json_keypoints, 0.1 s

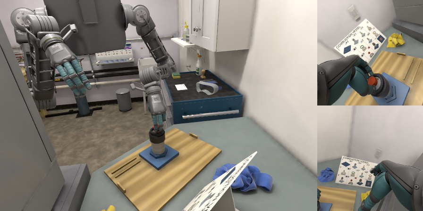R 467 -90 433, 12 31 -94, 99 3 14, 96, tips 15 -12 123, 21 106 124, 4 106 125, -13 107 122. L 422 148 181, -1 1 -100, -99 14 2, 26, tips 14 -25 124, 23 -67 125, 6 -65 125, -10 -43 56. Base. Camera 1035 -87 589, -84 34 -43, 41 91 -7
{"right": {"points": [451.6, -127.1, 545.9, 409.1, -91.8, 424.6, 524.0, -88.6, 440.8], "thumb": [15.0, -12.1, 123.1], "index": [21.1, 105.7, 124.2], "middle": [4.0, 106.3, 125.3], "ring": [-12.5, 106.7, 121.6]}, "left": {"points": [423.3, 146.3, 300.5, 398.9, 151.2, 180.9, 444.2, 144.6, 180.2], "thumb": [14.5, -25.0, 124.1], "index": [23.4, -66.5, 125.4], "middle": [6.3, -65.1, 124.8], "ring": [-10.1, -42.8, 55.7]}, "base": [0.0, 0.0, 0.000]}

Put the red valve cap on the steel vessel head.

{"right": {"points": [451.6, -127.1, 546.0, 409.2, -91.8, 424.6, 524.0, -88.6, 440.8], "index": [21.1, 105.6, 124.3], "ring": [-12.6, 106.7, 121.6]}, "left": {"points": [422.0, 145.6, 312.3, 392.5, 152.3, 192.4, 451.0, 143.8, 192.2], "thumb": [14.5, -19.3, 124.2], "index": [23.3, -73.3, 125.4], "middle": [6.3, -73.7, 124.7], "ring": [-10.1, -41.7, 61.4]}}
